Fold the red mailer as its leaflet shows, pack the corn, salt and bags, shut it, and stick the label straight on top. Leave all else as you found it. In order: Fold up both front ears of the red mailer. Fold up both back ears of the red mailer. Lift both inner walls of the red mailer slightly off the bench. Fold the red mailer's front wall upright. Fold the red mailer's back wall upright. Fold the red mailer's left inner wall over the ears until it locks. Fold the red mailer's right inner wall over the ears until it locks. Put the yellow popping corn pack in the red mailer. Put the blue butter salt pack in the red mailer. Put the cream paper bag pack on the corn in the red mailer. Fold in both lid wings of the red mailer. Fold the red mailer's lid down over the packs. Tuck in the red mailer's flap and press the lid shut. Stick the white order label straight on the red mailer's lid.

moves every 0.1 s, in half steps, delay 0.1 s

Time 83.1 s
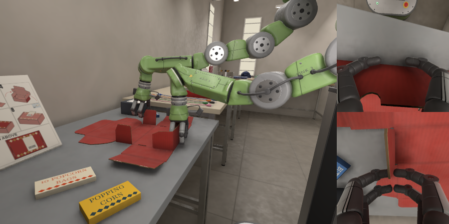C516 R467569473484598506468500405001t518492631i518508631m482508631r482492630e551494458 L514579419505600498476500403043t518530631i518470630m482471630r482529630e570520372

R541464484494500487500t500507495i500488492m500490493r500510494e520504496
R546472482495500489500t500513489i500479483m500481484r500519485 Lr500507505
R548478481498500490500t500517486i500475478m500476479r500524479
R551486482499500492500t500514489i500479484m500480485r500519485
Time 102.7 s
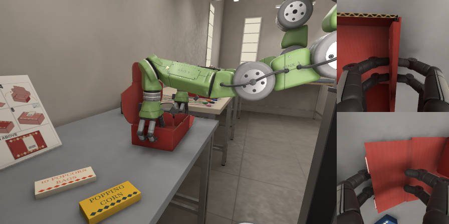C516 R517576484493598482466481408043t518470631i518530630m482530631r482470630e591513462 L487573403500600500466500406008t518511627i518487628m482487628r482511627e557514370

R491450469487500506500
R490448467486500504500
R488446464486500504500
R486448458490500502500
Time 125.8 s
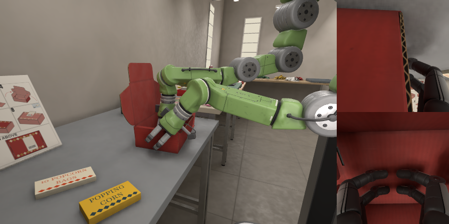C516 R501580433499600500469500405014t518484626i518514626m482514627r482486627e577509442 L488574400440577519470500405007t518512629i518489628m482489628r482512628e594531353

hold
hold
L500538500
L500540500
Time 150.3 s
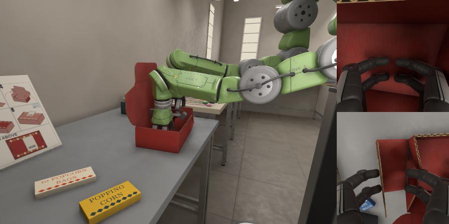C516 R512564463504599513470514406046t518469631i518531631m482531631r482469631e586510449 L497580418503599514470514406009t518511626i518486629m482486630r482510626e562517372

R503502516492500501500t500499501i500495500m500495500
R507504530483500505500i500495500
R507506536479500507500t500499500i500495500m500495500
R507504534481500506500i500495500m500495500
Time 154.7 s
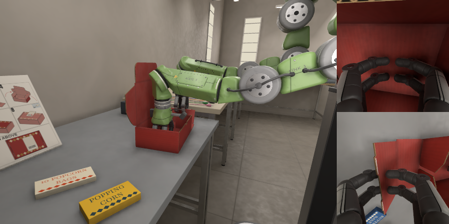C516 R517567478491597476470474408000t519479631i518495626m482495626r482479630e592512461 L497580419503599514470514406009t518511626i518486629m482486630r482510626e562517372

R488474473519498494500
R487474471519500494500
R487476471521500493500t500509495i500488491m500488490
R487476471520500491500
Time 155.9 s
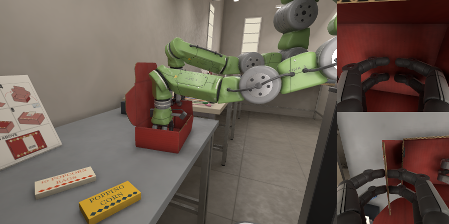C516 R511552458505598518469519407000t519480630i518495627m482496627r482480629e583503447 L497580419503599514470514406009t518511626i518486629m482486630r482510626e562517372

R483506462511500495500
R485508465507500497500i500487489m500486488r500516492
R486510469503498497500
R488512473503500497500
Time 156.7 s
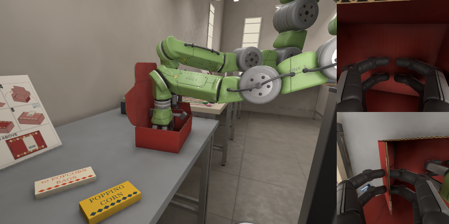C516 R507552447510594532471533410000t519479629i518495628m482496628r482479628e576500440 L497580419503599514470515406009t518511626i518486629m482486630r482510626e561517372

hold
R494510496492498501500t501514494i500481479m500480479r500524486e502512504 Le505510491
R491512491488498503500t501516493i500479477m500478476r500527484
R490512487487500501500i500478476
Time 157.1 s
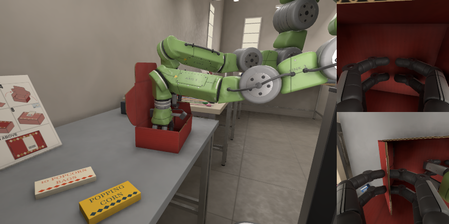C516 R507552446508595530471531410000t519479629i518495627m482496627r482479628e576501440 L497580419503599514470515406009t518511626i518486629m482486630r482510626e561517372

R492514488487500501500i500478477r500526485
R492516492t499516493r500526486
R495514498492500501500t499512496i500482484m500482483r500521491
R499512513490502502500t500504499i500493495m500493495r500508498
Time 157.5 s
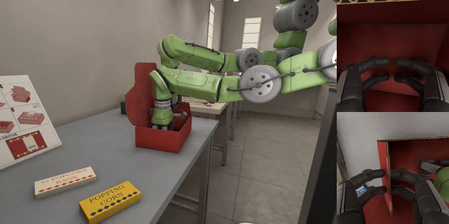C516 R507552445507596526471527408001t519479629i518495627m482496627r482479627e576501440 L497580419503599514469515406009t518511626i518486629m482486630r482511627e561516372

R507508530487502501500t501499500i500499500m500499500r500501500
R510508542487500501500t501499500i500501500m500501500r500499500
R511506545486500504500t500498499i500501499m500501499r500499500
R511504545486500504500t500498499i500502499m500502499r500499500
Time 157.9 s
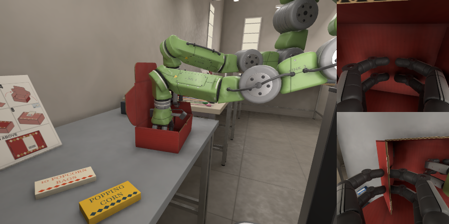C516 R508552451506598520470521407003t519477630i518497628m482497628r482478628e579502443 L497580418503599514470515406009t518511626i518486630m482486630r482510626e561516372

R510504542485500505500t500495500i500508500m500508500r500495501
R510506542485500505500t500492501i500521502m500520502r500486507
R511508539486500504500t500490505i500530503m500530503r500487512
R504506524492500501500t499494502i500525502r500488511
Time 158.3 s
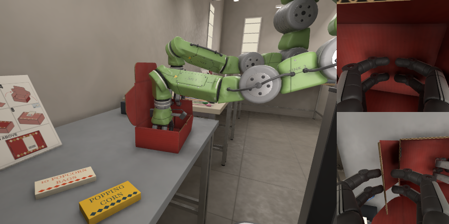C516 R511552459502600509469510405022t519470630i518509629m482509629r482469632e584504449 L497580418503599514470515406009t518511626i518486630m482486630r482510626e562516372

R500504509t499498502i500516501m500516501r500495505
Rt499502499r500500499
Rt500503499r500503496
Rt500504498r500503494
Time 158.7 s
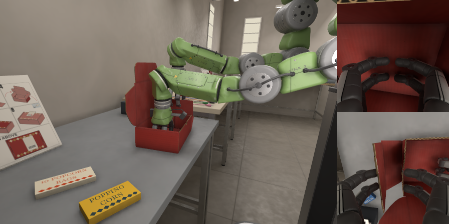C516 R512553461502600507469507405046t518467632i518529630m482529630r482463639e586505450 L497580418503599514470515406009t518511626i518486629m482486630r482510626e562516372

R496498502r500503494
R499480513494500501500r500504494
R504462524488500503500r500504496
R508458534485500505500r500503498
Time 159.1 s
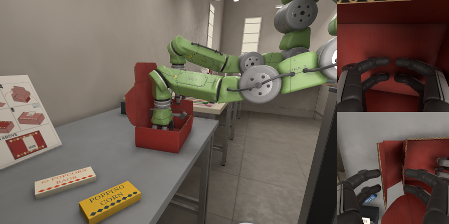C516 R512549463501600504469504405043t518470630i518530630m482530630r482468631e586504451 L497580419503599514470515406009t518511626i518486629m482486630r482510626e562516372

R512464541483500505500
R516478561480500504500
R522496578480500504500
R523518586485500505500
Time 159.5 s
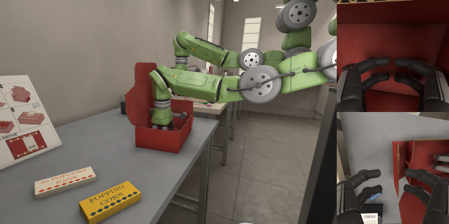C516 R517543476496599489470488405043t518470630i518530630m482530630r482470630e589500459 L497580419503599514470515406009t518511626i518486629m482486630r482510626e562516372

R522532578490500502500
R512524547
R502510514500500500500e501514506 Le503510492
hold
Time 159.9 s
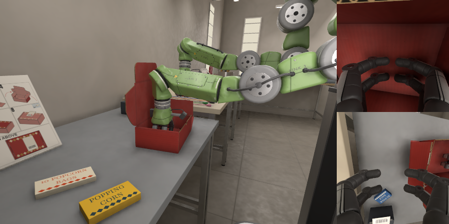C516 R520547487495598484470483406043t518470630i518530630m482530630r482470630e590501463 L497580419503599514470514406009t518511626i518486629m482486630r482511627e562516372

hold
R494544496490500502500
R492586492479500507500
R492598488481500506500
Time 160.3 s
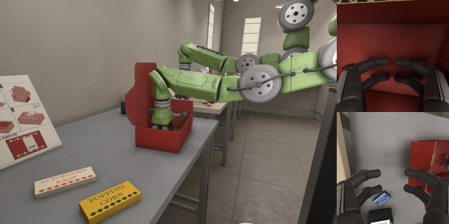C516 R520556486492597477470475408043t518470630i518530630m482530630r482470630e591507464 L497580419503599514470514406009t518511626i518486629m482486630r482511627e561516372

R493580484486500504500
R488546468488500503500
R482510455489500505500
R478490446485500507500
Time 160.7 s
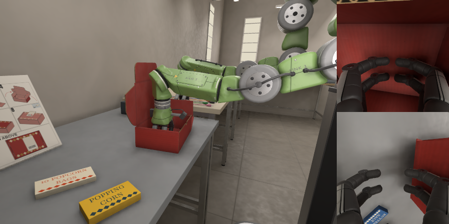C516 R518566481490594468471467410043t518470630i518530630m482530630r482470630e591512464 L497580419503599514470514406009t518511626i518486629m482486630r482511627e562516372

R477484444479502507500
R478486442475500507500
R478488442475500507500
R479494444479500507500
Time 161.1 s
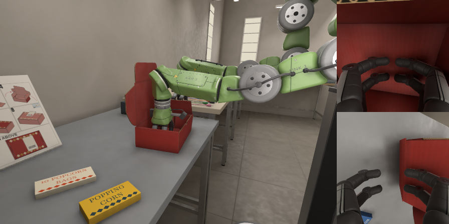C516 R514562468485588454473452416043t518470630i518529630m482530630r482470630e592511463 L497580419503599514470514406009t518511626i518486629m482486630r482511627e561516372

R478500446485500505500
R480506450i500501501
R482510454502500499500
R484514459514500496500i500502501
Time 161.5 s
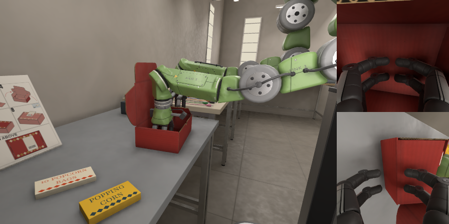C516 R510562457483583447475444421042t518470630i518529630m482530630r482470630e591512461 L497580419503599514470514406009t518511626i518486629m482486630r482511627e562516372

R486518464525500491500
R490520478532500488500
R493522490536500488500t500502500r500503500
R495520498529500491500t500503500i500496499m500497500r500503499
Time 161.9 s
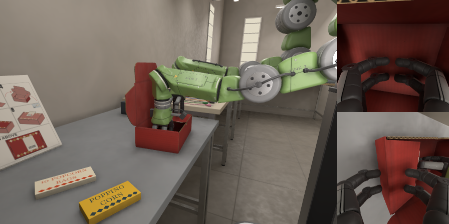C516 R509565452488592463472461412044t518470630i518531631m482530630r482470630e590512456 L497580419503599514470514406009t518511626i518486629m482486630r482511627e561516372

R496516502521500493500t500504499i500493498m500494499r500505498
R498512505513502494500r500504499
R498510505511500495500t500502499m500495499r500504499
R499510507511500495500t500502500i500496499
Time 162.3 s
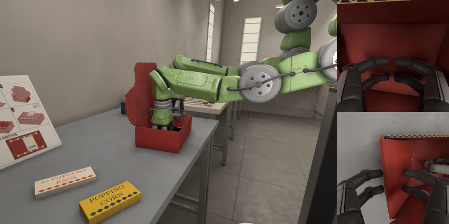C516 R509568452492597477470475408036t518474630i518527630m482527630r482474629e589512453 L497580419503599514470515406009t518511626i518486629m482486630r482510626e561516372

R499510507509500496500m500496499
R500510509509500496500t500501500r500501500
R500510509510500498500
R499510507510500498500
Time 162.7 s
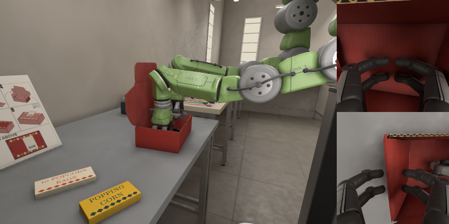C516 R509569453495599485470484406033t518476630i518526629m482526629r482476629e588513452 L497580419503599514470515406009t518511626i518486629m482486630r482510626e561516372

R498510505509500496500
R499510503509500496500
R499510503511502495500
R497512503511502495500t500502500i500496500m500496500r500502500
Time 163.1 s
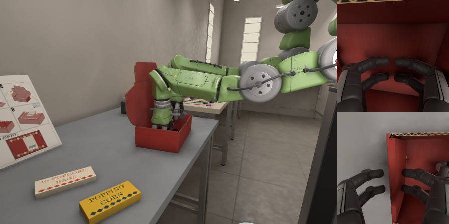C516 R510570454496600491470490405032t518476629i518525629m482525629r482477629e587513451 L497580419503599514470515406009t518511626i518486629m482486630r482510626e561516372

R497512503509500496500m500495500r500503500
R499512503509500496500t500503499i500495499m500495499r500504499
R498510501509500496500t500504499i500495499m500494499r500505499
R498508501507500497500t500504499i500494499m500493499r500505499
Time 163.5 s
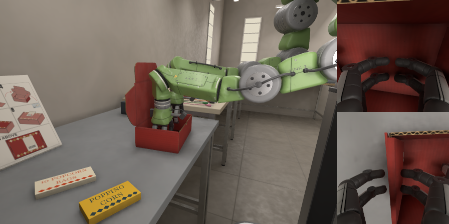C516 R510572455499600499469499405026t518479629i518521628m482522628r482480628e586513450 L497580419503599514470515406009t518511626i518486629m482486630r482510626e561516372

Rt500504500i500494499m500493499r500504499
Rt500503500i500494499m500493499r500503499
Rt500502499i500494498m500493498r500503499
Rt500502499i500493498m500493498r500503499
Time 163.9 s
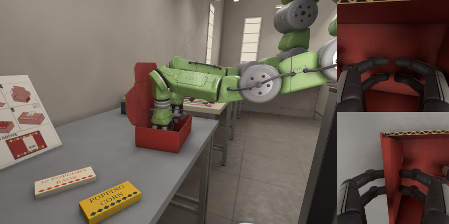C516 R509572454499600500469500405019t518483628i518519628m482519628r482484627e586513449 L497580418503599514470515406009t518511626i518486630m482486630r482510626e561516372

Ri500493497m500492497r500504498
Rt500502499i500492497
Ri500491497m500491497r500505498
R500506509t500503498i500491496m500490496
Ri500490496m500489496r500506497
Rt500503498i500489495m500489495r500507497
Rt500504498m500488494r500507496
Ri500488494m500487494r500508496
Rt500505498i500487494m500486494r500509496
Ri500486493m500485493r500509495
Rt500505497r500510494
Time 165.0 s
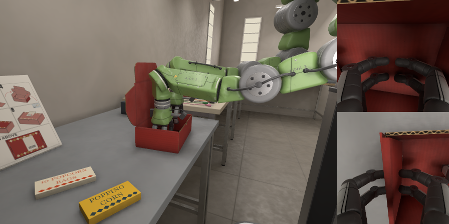C516 R509572454499600500469500405017t518485628i518518628m482519628r482485627e586513449 L497580418503599514470515406009t518511626i518486630m482486630r482510626e561516372

Ri500484492m500484492r500511494
Rt500506497m500483492
R500508509t500506496i500483491m500483491r500512493
R500514509t500507496m500482491r500513493
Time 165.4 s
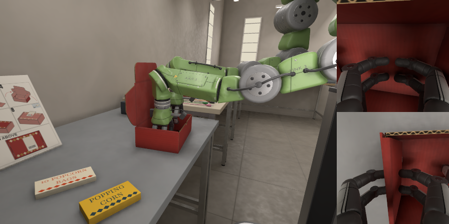C516 R509572454499600500469500405017t518485628i518518628m482519628r482485627e586513449 L497580418503599514470515406009t518511626i518486630m482486630r482510626e561516372

R500520509i500482490m500481490r500514492
R500526509t500508496i500481490
R500534509t500509495m500480490r500515492
R501540508i500480490m500480489r500516491
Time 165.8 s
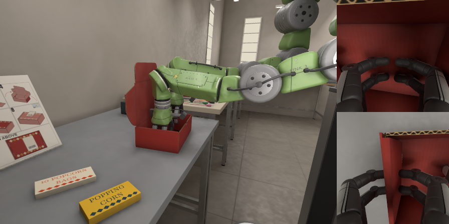C516 R509572454498600500470500405017t518485627i518518627m482518627r482485627e586513449 L497580418503599515469515406009t518511626i518486630m482486630r482510626e561516372

R501544508t500510495i500480490m500479489
R502546510i500479490r500517491
R502544510
Rt500511495i500478490m500478489r500519491
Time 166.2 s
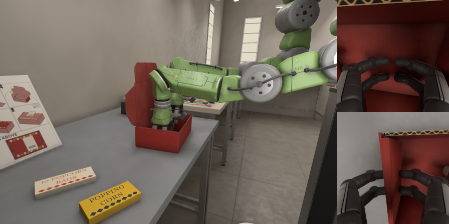C516 R509573454498600500470500405017t518484626i518518626m482518626r482484626e586513449 L497580418503599515469515406009t518511626i518486630m482485630r482510627e561516372

hold
hold
hold
hold
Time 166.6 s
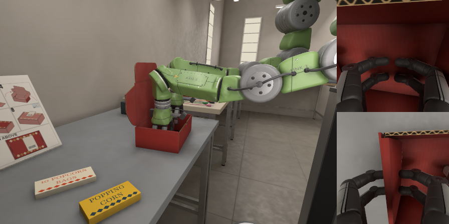C516 R509573454498600501470500405017t518484626i518518626m482518626r482484626e586513449 L497580418503599515469515406009t518511626i518486630m482485630r482510627e561516372

hold
hold
hold
Ri500485495m500484494
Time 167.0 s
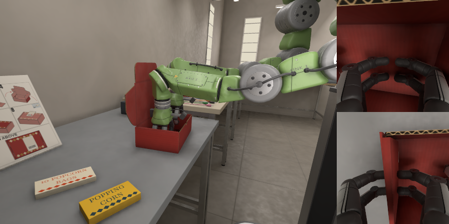C516 R509573454498600501470500405010t518487625i518513623m482513623r482487624e586514449 L497580418503599515469515406009t518511626i518486630m482485630r482510627e561516372

Rm500486495r500515493
Ri500487494r500515492
Ri500486492m500485492
Rm500485490
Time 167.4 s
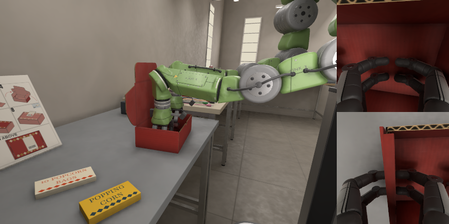C516 R509576455499600501469501405006t518489625i518511624m482511625r482489625e586514449 L497580419503599514469515406009t518511626i518486630m482486630r482510627e561516372

hold
hold
hold
Ri500486491
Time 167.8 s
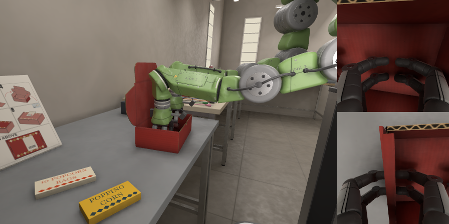C516 R510577455499600501469501405006t518489625i518510625m482511625r482489625e586514449 L497580419503599514469515406009t518511626i518486630m482486630r482510627e561516372

hold
hold
hold
hold
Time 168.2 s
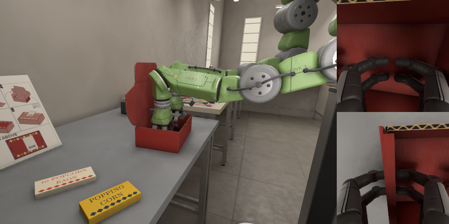C516 R510577455500600501469501405006t518489625i518510625m482511625r482489625e586514449 L497580419503599514469515406009t518511626i518486630m482486630r482510627e561516372

Rt500507497
hold
hold
Rm500484489
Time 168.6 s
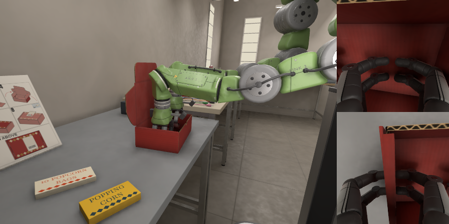C516 R510577455500600501469501405005t518489626i518510625m482511625r482489625e586514449 L497580419503599514469515406009t518511626i518486630m482486630r482510627e561516372

hold
hold
hold
hold
